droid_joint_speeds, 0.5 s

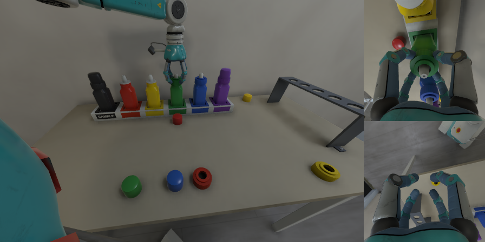R joints 70 67 -63 110 89 -90 -17, 441 -283 246, 2 0 -100, 27 96 0, 33, tips 0 -23 123, 23 0 123, 0 23 123, -23 0 123. L joints 64 60 -67 76 -94 81 109, 533 386 160, 0 0 -100, 15 99 0, 44, tips 0 29 122, 29 0 122, 0 -29 122, -29 0 122. Torso joints 490. Base. Head 38 38. Camera 145 53 336, 62 48 -62, 61 -79 0

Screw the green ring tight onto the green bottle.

[0.00, 0.00, 0.00, 0.00, 0.00, 0.00, 0.00, 0.74, 0.000, 0.000, 0.000, 0.000, 0.000, 0.000, 0.000, 0.000, 0.000, 0.000, 0.000, 0.000, 0.01, 0.00, -0.03, -0.01, 0.01, -0.02, -1.76, 0.77, 0.000, 0.000, 0.000, 0.000, 0.000, 0.000, 0.000, 0.000, 0.000, 0.000, 0.000, 0.000, 0.000, 0.000, 0.000, 0.000, 0.00, 0.00]
